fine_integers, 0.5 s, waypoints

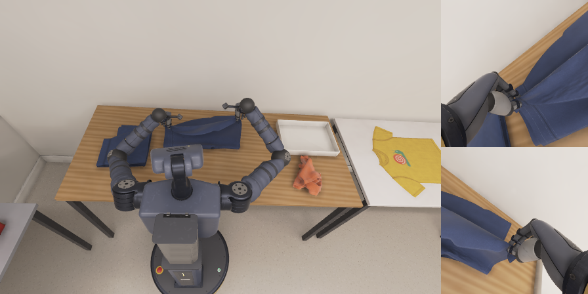R 582 -258 220, -1 0 -100, 100 0 -1, 0, tips 17 40 124, 21 54 125, 5 50 125, -12 47 121, -28 49 110. L 606 145 106, -1 0 -100, -100 0 1, 1, tips 16 -35 125, 22 -52 126, 3 -51 125, -13 -47 122, -27 -49 109. Base. Camera -321 -88 1152, 60 -6 -80, -1 -100 7
58166,-25752,21955,-22184,-22196,71,0,1707,3956,12393,2098,5423,12540,488,4957,12509,-1248,4691,12112,-2753,4901,10955,60560,14535,10589,22189,-22185,-58,98,1577,-3537,12512,2193,-5192,12617,258,-5078,12549,-1254,-4679,12215,-2713,-4903,10946,0,0,0

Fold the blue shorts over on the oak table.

57804,-25752,22206,-22211,-22220,24,7,2039,7606,10369,1943,3468,11574,511,3884,11929,-1243,4716,12201,-2715,4933,10945,60190,14553,10804,22221,-22206,-1,0,2044,-7720,10268,1805,-2725,11392,521,-4049,11999,-1246,-4639,12197,-2789,-4979,10940,264,0,-1
